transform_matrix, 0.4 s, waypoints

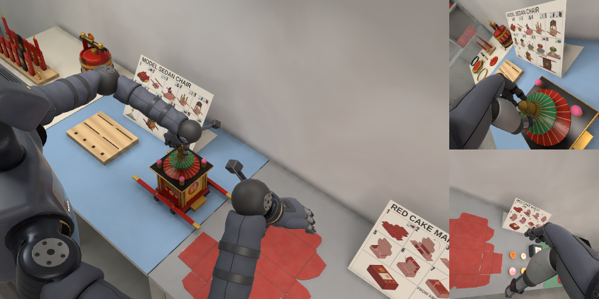R 540 -300 549, 0 0 -100, 100 0 0, 96, tips 15 -12 123, 21 106 124, 4 106 125, -13 107 122, -28 104 102. L 532 269 256, 0 1 -100, 4 -100 -1, 17, tips 15 -24 125, 15 -69 125, 6 -44 74, -10 -40 66, -21 -39 59. Camera 160 -680 1353, 34 59 -73, 89 -45 6
right matrix: 0.000 1.000 -0.001 0.540 1.000 0.000 0.000 -0.300 0.000 -0.001 -1.000 0.549; gripper: 0.096; thumb: 0.015 -0.012 0.123; index: 0.021 0.106 0.124; middle: 0.004 0.106 0.125; ring: -0.013 0.107 0.122; little: -0.028 0.104 0.102
left matrix: 0.999 0.035 -0.003 0.532 0.035 -0.999 0.007 0.269 -0.003 -0.007 -1.000 0.256; gripper: 0.017; thumb: 0.015 -0.024 0.125; index: 0.015 -0.069 0.125; middle: 0.006 -0.044 0.074; ring: -0.010 -0.040 0.066; little: -0.021 -0.039 0.059

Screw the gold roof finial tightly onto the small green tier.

right matrix: 0.015 1.000 -0.001 0.541 1.000 -0.015 0.000 -0.300 0.000 -0.001 -1.000 0.549
left matrix: 0.998 -0.055 -0.003 0.532 -0.055 -0.998 0.007 0.269 -0.003 -0.007 -1.000 0.257; gripper: 0.000; thumb: 0.015 -0.031 0.124; index: 0.015 -0.063 0.125; middle: 0.006 -0.043 0.073; ring: -0.010 -0.040 0.065
